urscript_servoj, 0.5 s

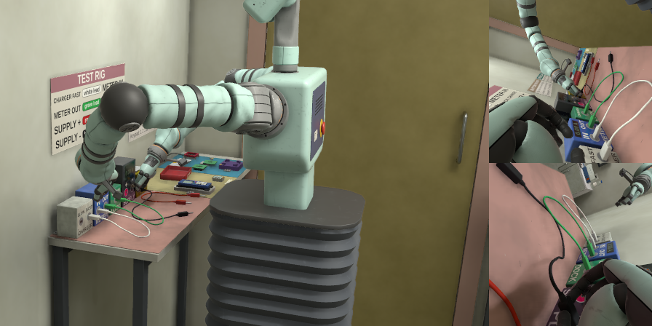R joints 66 65 -95 96 -48 17 77, 479 -197 38, 39 8 -92, 0 100 9, 5, tips 14 26 91, 16 49 93, 5 37 53. L joints 79 75 -105 114 8 14 29, 431 154 132, 42 -30 -86, 8 95 -30, 8, tips 15 -25 91, 15 -54 92, 6 -36 62. Torso joints 336. Base. Camera -278 1605 651, 22 -94 -25, -97 -24 6
servoj([1.1485, 1.1381, -1.6549, 1.6765, -0.8372, 0.3039, 1.3486]) # right
rq_move(239) # right
set_thumb([0.014, 0.026, 0.091]) # right
set_index([0.016, 0.049, 0.093]) # right
set_middle([0.005, 0.037, 0.053]) # right
servoj([1.3825, 1.3106, -1.8380, 1.9977, 0.1444, 0.2514, 0.5108]) # left
rq_move(230) # left
set_thumb([0.015, -0.025, 0.091]) # left
set_index([0.015, -0.054, 0.092]) # left
set_middle([0.006, -0.036, 0.062]) # left
set_torso([0.336])
set_base([0.000, 0.000, 0.0000])

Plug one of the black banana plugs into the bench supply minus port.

servoj([1.3287, 1.1322, -1.9095, 1.7764, -0.8778, 0.1063, 1.5411]) # right
rq_move(232) # right
set_thumb([0.014, 0.025, 0.090]) # right
set_index([0.015, 0.053, 0.092]) # right
set_middle([0.005, 0.036, 0.059]) # right
servoj([1.3825, 1.3103, -1.8381, 1.9969, 0.1443, 0.2521, 0.5108]) # left
set_thumb([0.016, -0.024, 0.091]) # left
set_index([0.014, -0.054, 0.092]) # left
set_middle([0.006, -0.037, 0.062]) # left
set_base([0.000, 0.000, 0.0001])
